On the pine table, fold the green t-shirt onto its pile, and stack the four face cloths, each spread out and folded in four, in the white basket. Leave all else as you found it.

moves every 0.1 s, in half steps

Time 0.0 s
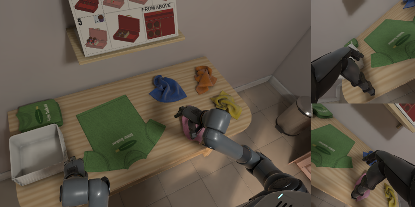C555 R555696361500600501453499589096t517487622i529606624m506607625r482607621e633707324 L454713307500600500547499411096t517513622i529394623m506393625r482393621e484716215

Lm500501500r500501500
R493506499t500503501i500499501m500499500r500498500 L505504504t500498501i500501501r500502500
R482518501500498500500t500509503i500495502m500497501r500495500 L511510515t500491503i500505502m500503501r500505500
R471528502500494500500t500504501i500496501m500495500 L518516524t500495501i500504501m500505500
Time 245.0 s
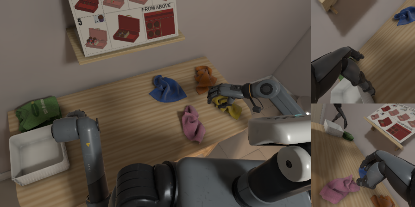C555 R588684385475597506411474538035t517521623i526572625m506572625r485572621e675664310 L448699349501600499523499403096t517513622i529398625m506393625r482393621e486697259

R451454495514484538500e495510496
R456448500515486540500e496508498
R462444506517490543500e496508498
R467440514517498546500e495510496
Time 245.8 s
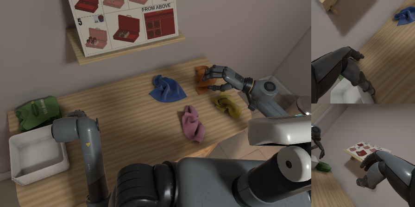C555 R575660395426561528444421525035t517521623i526572625m506572625r485572621e674667309 L448699349501600500523499403096t517513622i529398625m506393625r482393621e486697259

R519492565502532531500e493514492
R528514569496536521500e493514492
R532538569489538513500e493512492
R535562565482538505500e494512494
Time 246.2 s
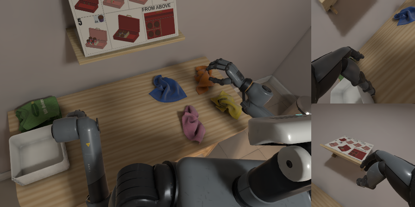C555 R581664411427552545465416541035t517521623i526572625m506572625r485572621e672669308 L448699349501600499523499403096t517513622i529398625m506393625r482393621e487697259

R535586558477536497500e493514495
R533604550472534486500e491514496
R529616539467530478500e489514501
R524618526465522467500e486514508
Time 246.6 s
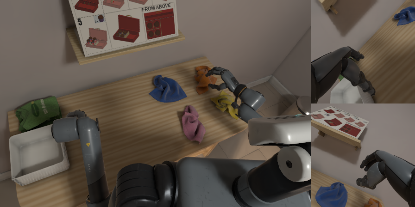C555 R589688421445569547469431565035t517521623i526572625m506572625r485572621e671672308 L448699349501600499523499403096t517513622i529398625m506393625r482393621e486697259

R518606515466512460500e481512515
R511580503467500459500e478510522
R507552496472490458500e478506526
R504530491477484460500e477504529
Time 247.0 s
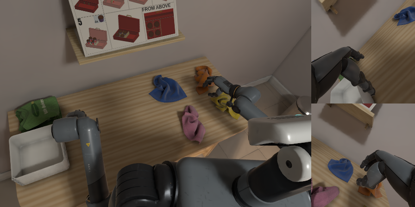C555 R592704421469591528451459577035t517521623i526572625m506572625r485572621e666674312 L448699349501600499523499403096t517513622i529398625m506393625r482393621e486697259

R500512488481480462500e477502532 L499500498
R500502484482476469500e477500532
R499492482484472472500e477498529
R499486478486470476500e479498528 L501500502
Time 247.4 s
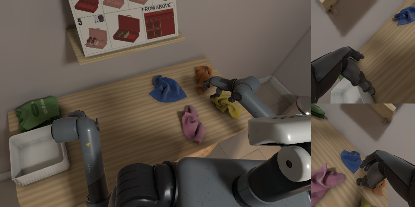C555 R592705417486598512431482570035t517521623i526572625m506572625r485572621e661674318 L448699349501600499523499403096t517513622i529398625m506393625r482393621e487697259

R498484476488470479500e482496524
R496482477488472484500e482496522
R497484479490474487500e486496520
R498486480492476491500e488498516
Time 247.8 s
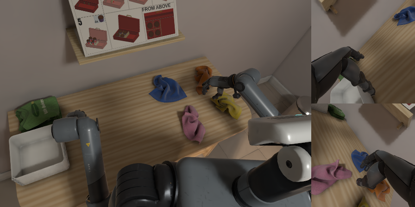C555 R592701411496600503416495555035t517521623i526572625m506572625r485572621e658674323 L448699349501600499523499403096t517513622i529398625m506393625r482393621e487697259

R500486484495480491500e489498513
R499488487497486495500e492498509
R499494489496490498500e494498506
hold
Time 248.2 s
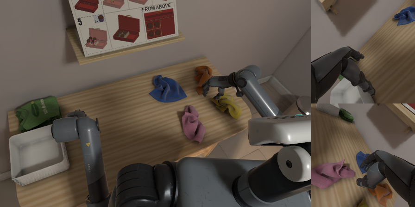C555 R592699409499600500411499546035t517521623i526572625m506572625r485572621e656673324 L448699349501600500523499403096t517513622i529398625m506393625r482393621e486697259

R500498500499498498500
hold
hold
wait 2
R504500500 L502500503 B500500501
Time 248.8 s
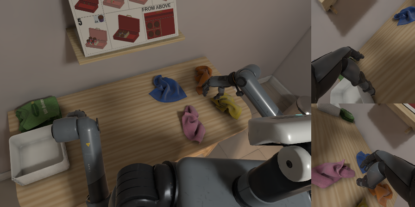C555 R592699409500600500411500546035t517521623i526572625m506572625r485572621e656673325 L448699349501600499523499403096t517513622i529398625m506393625r482393621e487697259

B500500504
R504500500500502500500 L502500503501502502500 B500500506
R505500497 L504498502 B500500509
R508500498 L506498506500502500500 B500500510
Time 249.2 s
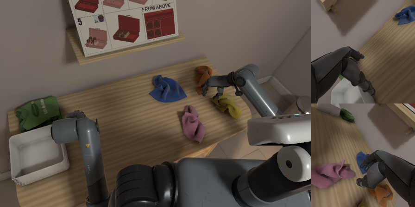C555 R590699409500600500411500545035t517521623i526572625m506572625r485572621e656673326 L447699348500600500523500403096t517513622i529398625m506393625r482393621e487697258

R512500498500502500500 L508500509 B500500512
R519500496500504500500 L511500515500504500500 B500500513
R522500494500504500500 L513500518500504500500 B500500514
R525500495500504500500 L515500519500506500500 B500500515
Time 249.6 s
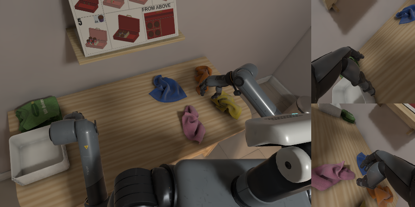C555 R589699409500600500410500543035t517521623i526572625m506572625r485572621e655673327 L446699347500600500525500403096t517513622i529398625m506393625r482393621e486697257

R528500496500506500500 L516500521500506500500 B500500517
R529500495500506500500 L517500522500506500500 B500500519
R531500494500506500500 L519500526500506500500 B500500520
R535500494500506500500 L520500528500506500500 B500500520
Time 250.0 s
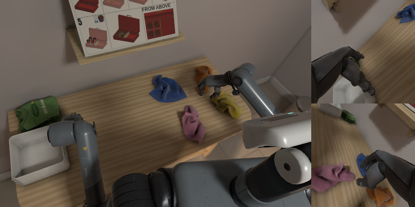C555 R587699410500600500409500542035t517521623i526572625m506572625r485572621e655673329 L445699346500600499526499403096t517513622i529398625m506393625r482393621e485698256

R538500494500508500500 L522500531500508500500 B500500521
R542500492500508500500 L525500532500508500500 B500500522
R542498492500508500500 L525500532500508500500 B500500524
R542500492498508501500 L525498532500508500500 B500500524
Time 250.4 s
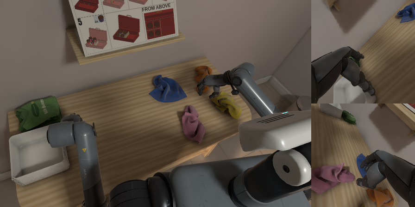C555 R586699410500600500409500542035t517521623i526572625m506572625r485572621e656673330 L444699345500600499527499404096t517513622i529398625m506393625r482393621e483698255

R543500491500508500500 L524500535500508500500 B500500524
R546500492499510498500 L526500538502510499500 B500500524
R548502491499510498500 L529500539502510499500 B500500524
R548500491500510500500 L529498539500508500500 B500500525
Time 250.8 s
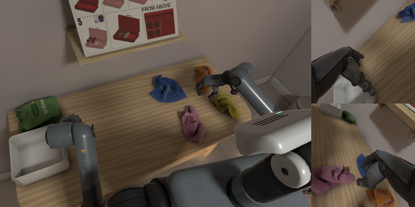C555 R585699410500600500409500542035t517521623i526572625m506572625r485572621e656673331 L444699344500600499527499404096t517513622i529398625m506393625r482393621e482698254

R549500493500510500500 L528500537500508500500 B500500524
R548500491500508500500 L528500537500510500500 B500500524
R548502491500508500500 L528500537500510500500 B500500524
R548500491500510500500 L528498537500510500500 B500500523
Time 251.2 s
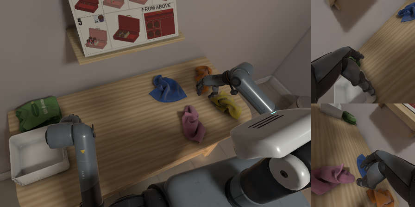C555 R585699410500600501409499541035t517521623i526572625m506572625r485572621e657672331 L444699344500600499527499404096t517513622i529398625m506393625r482393621e481698253

R547500494499510498500e518502471 L528500537500510500500 B500500523
R546500492499508498500 L526500538502508499500 B500500521
R544500493498508501500 L525500536502508499500 B500500521
R544500493500508500500 L526498534500508500500 B500500520
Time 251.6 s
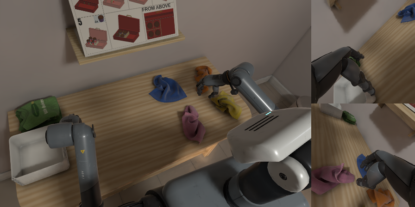C555 R585699410500600500409500541035t517521623i526572625m506572625r485572621e657672331 L444699344500600499527499404096t517513622i529398625m506393625r482393621e480698253

R542500492500508500500 L525500532500508500500 B500500519
R540500493500508500500 L522500531500508500500 B500500517
R535500494500508500500 L521500529500508500500 B500500516
R534500495499506498500 L520500528500508500500 B500500515
